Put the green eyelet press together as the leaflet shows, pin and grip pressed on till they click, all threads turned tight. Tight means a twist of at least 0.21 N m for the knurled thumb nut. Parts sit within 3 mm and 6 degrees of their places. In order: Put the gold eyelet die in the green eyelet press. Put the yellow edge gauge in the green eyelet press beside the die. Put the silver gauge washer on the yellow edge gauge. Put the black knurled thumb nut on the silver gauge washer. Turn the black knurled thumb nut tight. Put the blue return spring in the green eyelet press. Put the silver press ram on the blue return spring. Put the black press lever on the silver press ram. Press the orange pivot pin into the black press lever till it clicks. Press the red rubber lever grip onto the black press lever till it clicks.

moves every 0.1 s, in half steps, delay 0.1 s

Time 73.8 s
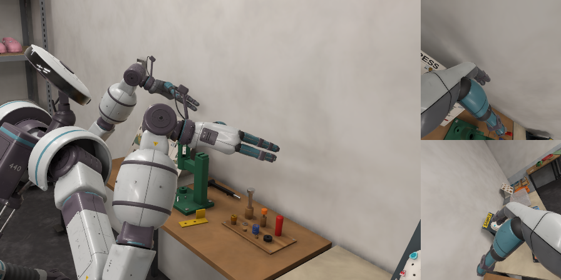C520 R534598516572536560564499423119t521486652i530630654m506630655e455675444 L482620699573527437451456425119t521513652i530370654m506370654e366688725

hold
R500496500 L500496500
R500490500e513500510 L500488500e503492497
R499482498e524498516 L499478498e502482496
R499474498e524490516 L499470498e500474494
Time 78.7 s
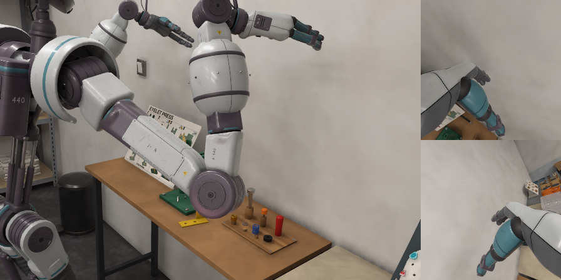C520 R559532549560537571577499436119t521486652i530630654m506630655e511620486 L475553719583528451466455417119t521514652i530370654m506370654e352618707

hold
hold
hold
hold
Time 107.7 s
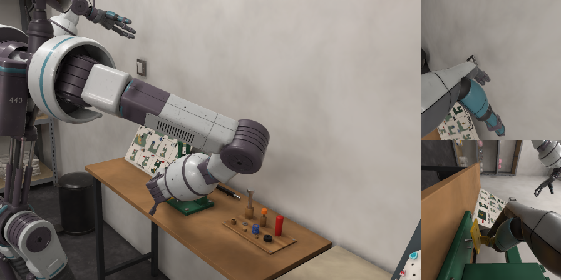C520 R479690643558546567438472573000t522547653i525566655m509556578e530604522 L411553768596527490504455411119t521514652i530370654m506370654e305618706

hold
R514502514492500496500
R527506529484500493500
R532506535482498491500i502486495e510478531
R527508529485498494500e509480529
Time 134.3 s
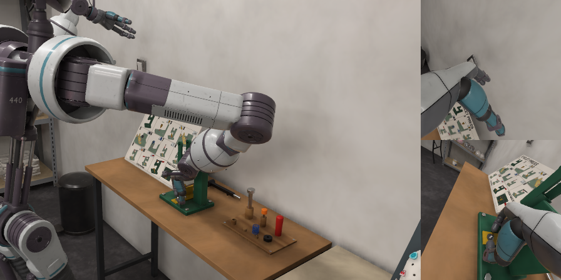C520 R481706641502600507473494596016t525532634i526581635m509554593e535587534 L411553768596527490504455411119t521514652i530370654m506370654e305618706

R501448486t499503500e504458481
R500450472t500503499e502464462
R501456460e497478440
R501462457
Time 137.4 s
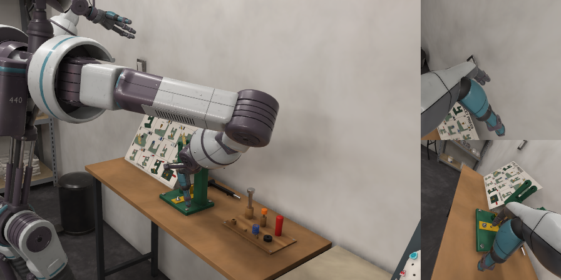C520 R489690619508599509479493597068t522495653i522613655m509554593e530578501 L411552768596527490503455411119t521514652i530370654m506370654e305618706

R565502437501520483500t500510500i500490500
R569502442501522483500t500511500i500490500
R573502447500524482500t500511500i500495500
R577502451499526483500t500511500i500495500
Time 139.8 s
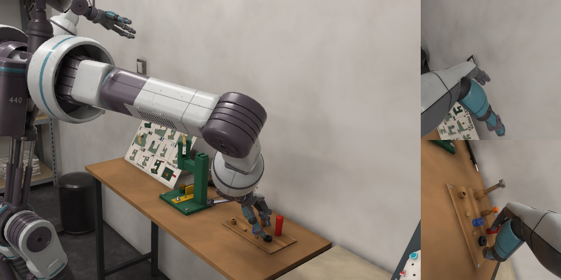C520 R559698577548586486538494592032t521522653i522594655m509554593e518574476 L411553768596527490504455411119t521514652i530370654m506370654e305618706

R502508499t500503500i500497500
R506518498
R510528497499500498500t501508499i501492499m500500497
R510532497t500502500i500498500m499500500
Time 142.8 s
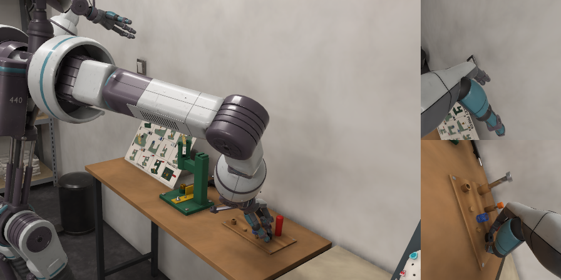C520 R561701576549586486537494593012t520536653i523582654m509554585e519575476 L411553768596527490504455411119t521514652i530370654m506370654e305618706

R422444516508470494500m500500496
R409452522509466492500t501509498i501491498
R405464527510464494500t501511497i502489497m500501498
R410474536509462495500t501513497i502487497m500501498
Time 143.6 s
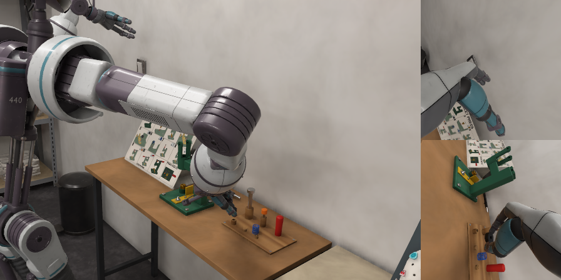C520 R529686590555581519491483598013t520536653i523582654m509555579e514571469 L411553768596527490504455411119t521514652i530370654m506370654e305618706

R432510568503460500500
R432512568501460502500
R432512568500460503500
R432510565500460503500e529524556
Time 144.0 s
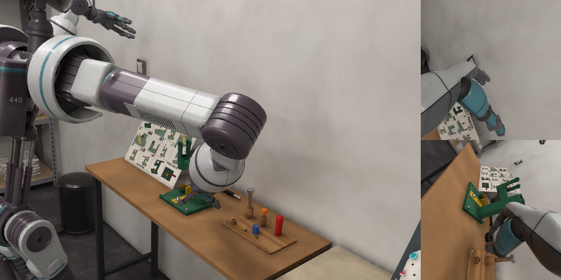C520 R513688605547581535463481591013t520536653i523581654m509555579e519576477 L411553768596527490504455411119t521514652i530370654m506370654e305618706

R434510561500460503500e529520559
R435508560498460501500e529518562
R433508554497460503500e527518563
R436504549497462503500
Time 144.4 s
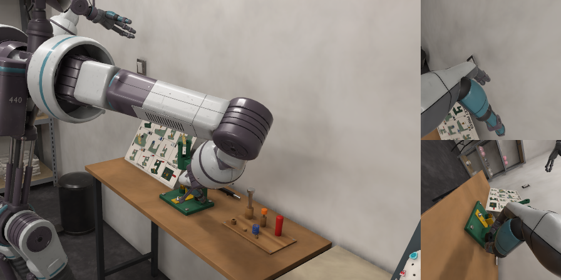C520 R497691620533582548436482575013t520536653i523581654m509555579e526581492 L411552768596527490504456411119t521514652i530370654m506370654e305618706

R441502545497462500500
R445498541496460498500
R449500533492460496500
R456500529490462495500
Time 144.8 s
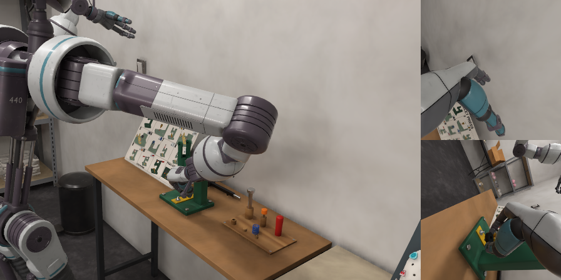C520 R485691628521582553420484557013t520536653i523581654m509555579e531581504 L411552768596527490504455411119t521514652i530370654m506370654e305618706

R468498524490464495500
R477498519489464493500
R493506519489468491500
R507516523491474492500
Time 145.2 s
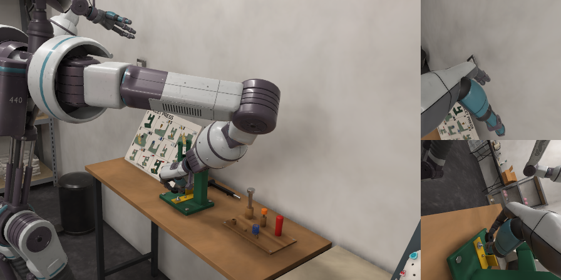C520 R476691634510585552406490534013t520536653i523581654m509555579e535574522 L411553768596527490504455411119t521514652i530370654m506370654e305618706

R517526523493484495500t502514496i502487497
R520530520t502516496i502486496
R513520510t502517496i502485496
R504506502t502515496i502486496
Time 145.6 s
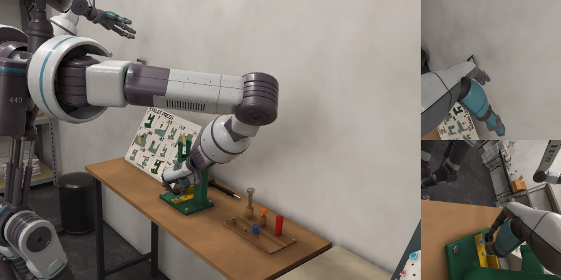C520 R479696638507587549402495522013t520536653i523582654m509555579e536574533 L411553768596527490504455411119t521514652i530370654m506370654e305618706

R500498500t502513497i502488497
Rt501508498i501493498m500501499
Rt501507499i501494499
hold
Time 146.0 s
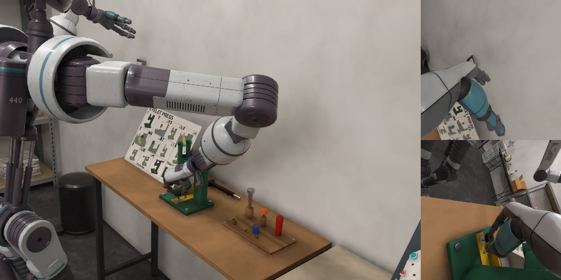C520 R479697639507587549403495522013t520535653i523582654m509556579e536575533 L411553768596527490504455411119t521514652i530370654m506370654e305618706

hold
hold
R504504505497500503500
R505508509493500504500
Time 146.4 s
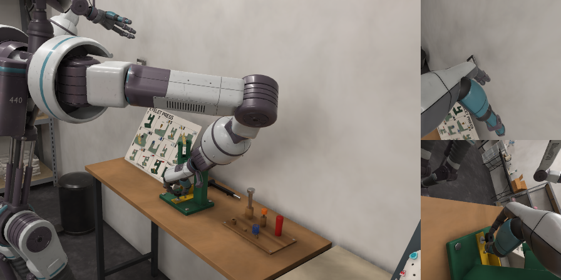C520 R480697639507587549403495522014t520535653i523583655m509556578e536575533 L411553768596527490504455411119t521514652i530370654m506370654e305618706

R505512509
R504514505
R500514500
R499508498
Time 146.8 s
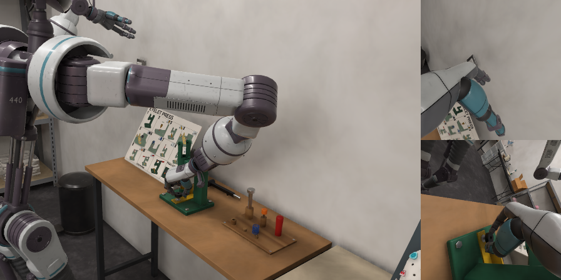C520 R480700640505589546403495522014t520535653i523583655m509556578e536576536 L411553768596527490504455411119t521514652i530370654m506370654e305618706

R502504499
Rt501508498i501492498
Rt501507498i501492498
Rt501506498
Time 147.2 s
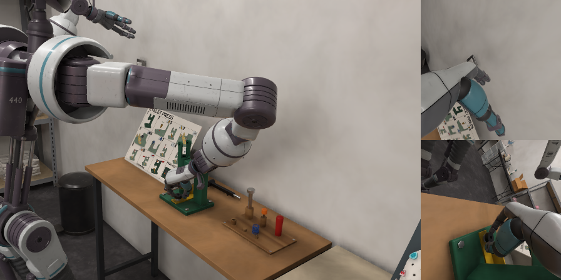C520 R480701640506589546403495522014t520536653i523583655m509556578e536577536 L411553768596527490504455411119t521514652i530370654m506370654e305618706

hold
R500500500t501507498
R500500500500504500500t501510498i501489498m500499501
R500500500500520500500t502512497i502487497
R497502500500540500500t501506499i501493499
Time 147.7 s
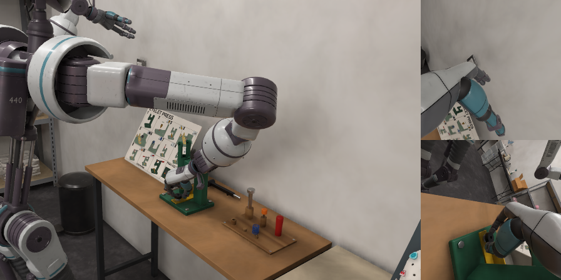C520 R480701640507589546403495525013t520536653i523583655m509556579e536576536 L411553768596527490504455411119t521514652i530370654m506370654e305618706

R496502501500550500500t501507499i501491498
R496500501502552499500t502509498i501490497
R497500503502552499500t502511497i501488497e500486528
R497500505502552499500t502509498i501490498m500500499e499510514
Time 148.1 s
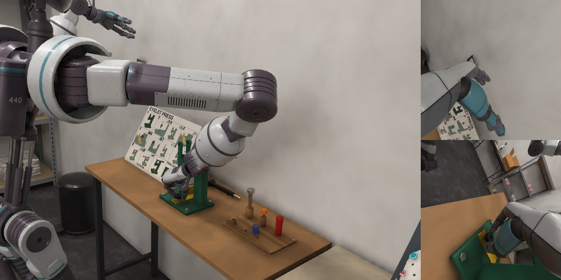C520 R480701640522588541418494557013t519536653i523582654m509555579e537571541 L411553768596527490504455411119t521514652i530370654m506370654e305618706

R497502505502550499500t502508499i501493499e497534497
R495500504502550499500t502510498i501491498e496552485
R497502503502550499500t501509498i501494498e495566481
R495502504502550499500t502511497i501492498e492574481
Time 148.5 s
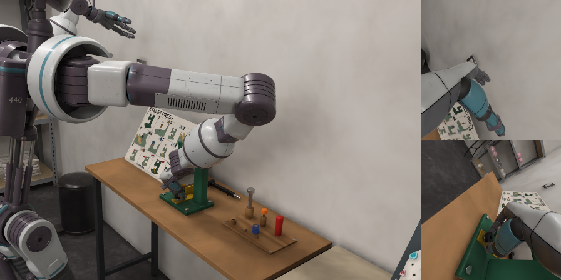C520 R480701640535588531441494581013t520535653i523581654m509555578e536577541 L411552768596527490504455411119t521514652i530370654m506370654e305618706

R497502505502552499500t502512497i501490498e488580486
R497500505503552500500t504513497i502488497e486580496
R497502505502550499500t503515496i502487496
R498502507502550499500t503517496i502485496
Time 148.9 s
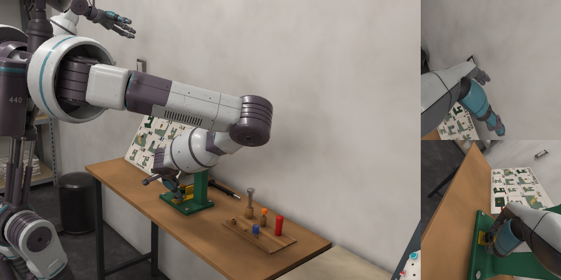C520 R480701640544589516476495597013t519535653i523581654m509555578e534592539 L411553768596527490504455411119t521514652i530370654m506370654e305618706

R496500508502552499500t504516496
R498500507502548499500
R497502505503530497500
R498502504
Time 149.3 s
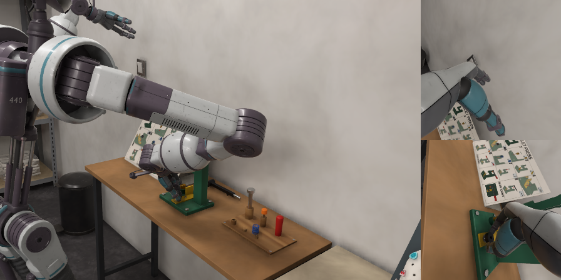C520 R480701640546589499512495599012t519536653i523581654m509555578e531603547 L411553768596527490504455411119t521514652i530370654m506370654e305618706

hold
hold
R497504503498492491500t504513497i502489497
R497504503497484484500t501504499i500496499e497498518
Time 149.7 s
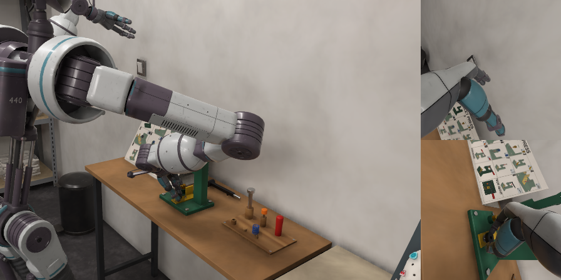C520 R480701640547588498517493598012t519536653i523581654m509555578e531605548 L411553768596527490504455411119t521514652i530370654m506370654e305618706

R497504503498488488500t500499500i500501500
R500504503499498496500
Ri500501500
R501500502500498500500t501500500i500501500
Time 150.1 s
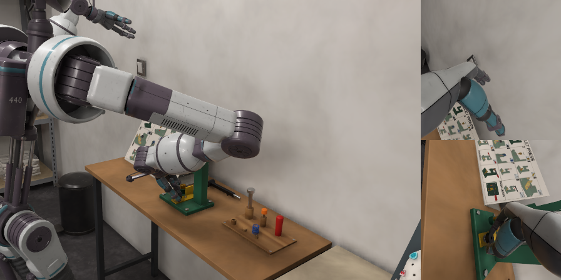C520 R480701640554584499510494599015t518533653i523582654m509555578e530605551 L411553768596527490504455411119t521514652i530370654m506370654e305618706

R502498499500474500500t500498500i499503500
R500500494500446500500t501494500i499505500m500499504e518452443
R502500493501432502500t502494500m500499507
R502500490501430502500t503496500m500500507
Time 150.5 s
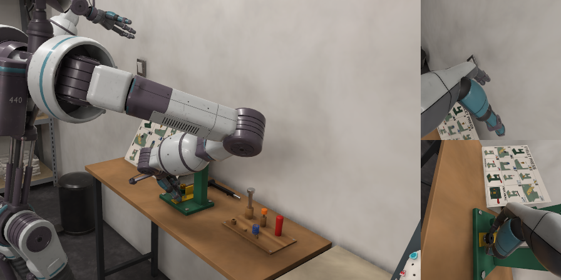C520 R480701640554584509491495599020t519530653i522586654m509555579e532600546 L411553768596527490503455411119t521514652i530370654m506370654e305618706

R497498484500430503500t502500500m500500508e507458413
R491498476500434503500m500500507e502462422
R500498466500458503500m500499505
R517498467500484503500m500500503
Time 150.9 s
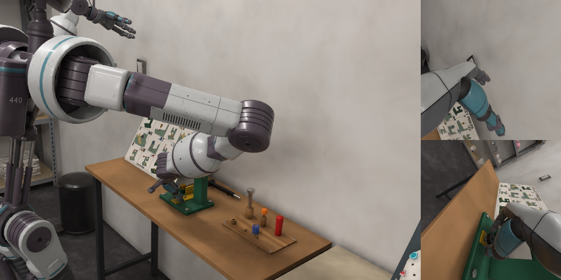C520 R478701638543584533445495583024t521527653i522588654m509554589e534591530 L411553768596527490503455411119t521514652i530370654m506370654e305618706

R537502495500496503500
R547500531
R522500560i500491500e507496555
R476502562i501489500e506508579
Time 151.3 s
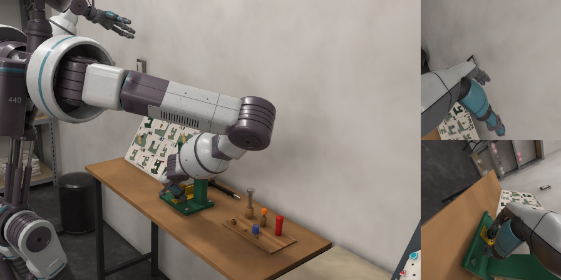C520 R483701637539584537438494579027t521528653i522596655m509554592e534588525 L410552768596527490504455411119t521514652i530370654m506370654e305618706

R444502524i500497500e501518551
R444498477i500501500e497516503
R479496441e496504451
R524496435t506511499e495488423
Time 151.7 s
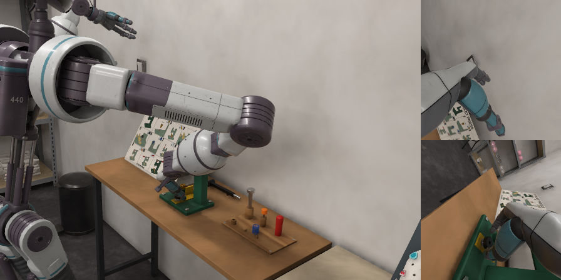C520 R477702642540585536439495579031t517519654i522587655m509554592e535590533 L412553769596527490504455411119t521514652i530370654m506370654e305618706

R556500474t502506500e497482447
R556500526t500501500e503484500
R523504562i499492499e505498553
R476506565i500489499e505512577
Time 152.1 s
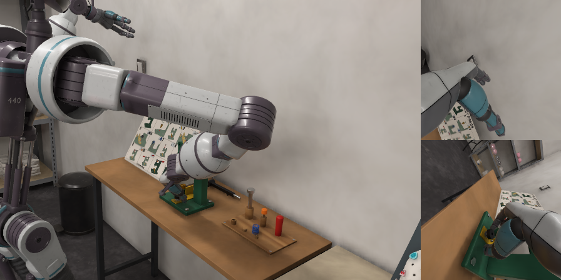C520 R483700637539584537438494579026t522529653i522596656m509554592e534587525 L410552767596527490504456410119t521514652i530370654m506370654e305618706

R444502524i500497500e500518550
R443498472i500501500e496518501
R480496439i500501500e496504449
R521496435t506511499e493496417
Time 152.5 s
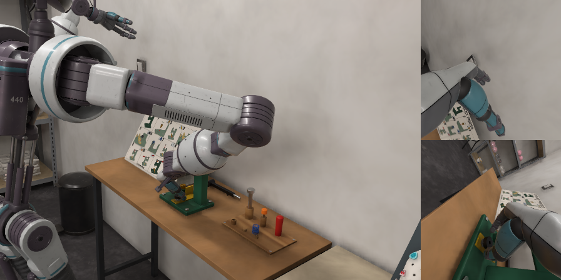C520 R477702643540585536439495579032t517519654i522588655m509554592e534590533 L411553769596527490503455411119t521514652i530370654m506370654e305618706

R556498476t503505500e494494434
R557500528t501501500
R523504562t499499500
R476504565i500489499
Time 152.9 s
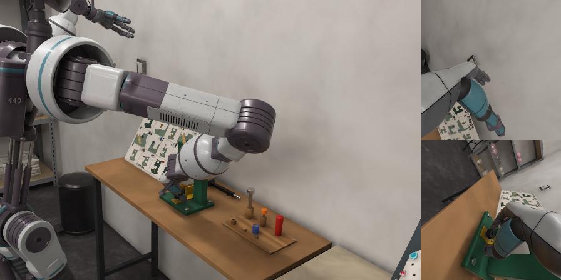C520 R483701637539584537438494579026t522529653i522597656m509554592e534589523 L410552767596527490504456410119t521514652i530370654m506370654e305618706

R443502522i500497499
R444498474e496516501
R480496439i500501500e496500451
R524496435t506511500e495484426
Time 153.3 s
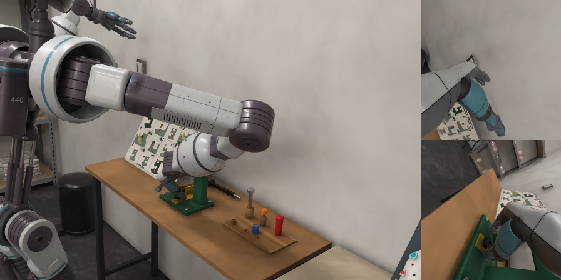C520 R477702642540585536439495579031t517519654i522587654m509554592e534592531 L412553769596527490504455411119t521514652i530370654m506370654e305618706

R555502475e498480452
R557500528t501501500e503484503
R524502563t499499500e507498552
R476504565i500489499e505514574
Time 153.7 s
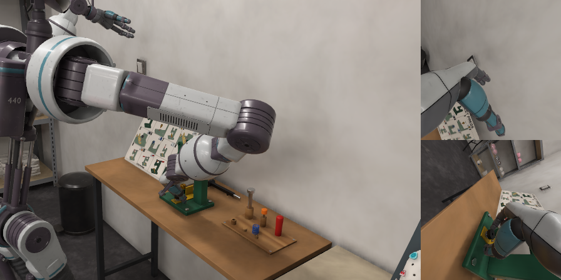C520 R483701637539584537438494579026t522529653i522597655m509554592e534589523 L410552767596527490504456410119t521514652i530370654m506370654e305618706

R443502522i500497500e500520550
R444498474i499500500e497516500
R480496439t504506499i500501500e496502449
R523496434t506511499e494486424
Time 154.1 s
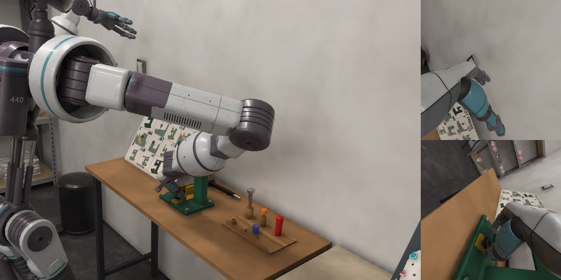C520 R477702643540585536439495579032t517519654i522587655m509554592e534592531 L411553769596527490503455411119t521514652i530370654m506370654e305618706

R556498476
R557500528t500501500
R523504562t499499500
R476504565i500489499
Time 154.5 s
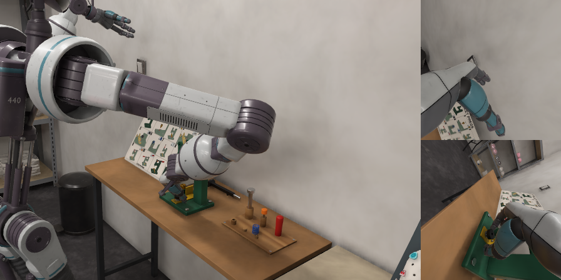C520 R483701637539584537438494579026t522529653i522597655m509554592e534589523 L410552767596527490504456410119t521514652i530370654m506370654e305618706

R444502524i500497500e501518551
R442498475e498514507
R471498456i500501500e498506473
R504498465t506511500e497496463
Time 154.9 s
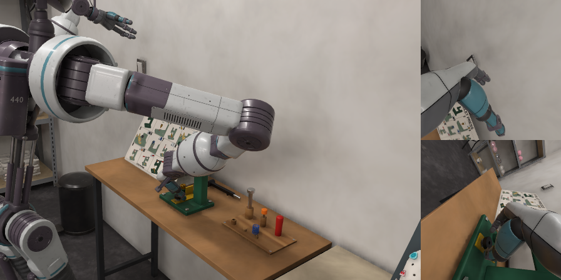C520 R477702643540585536439495579032t517518654i522587655m509554592e534592532 L412553769596527490504455411119t521514652i530370654m506370654e305618706

R526500491t504508500e499490477
R526502509t501502500
R516504510t499499500
R507500505
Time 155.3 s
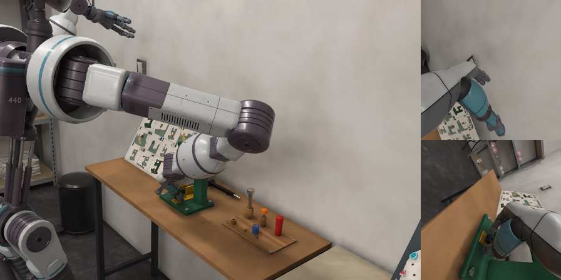C520 R479702639539584536439495579021t523529653i522588655m509554592e534591527 L411553768596527490504455411119t521514652i530370654m506370654e305618706

hold
hold
hold
hold
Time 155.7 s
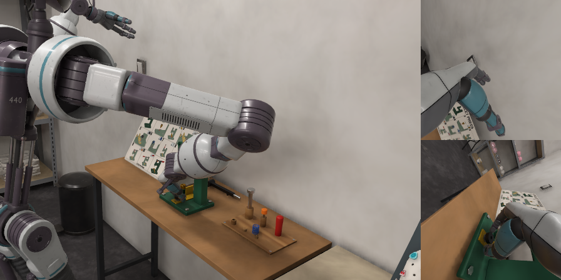C520 R480701639539584536439495579023t522528653i522588655m509554592e534591527 L411552768596527490504455411119t521514652i530370654m506370654e305618706

hold
hold
R489498491
R483498480
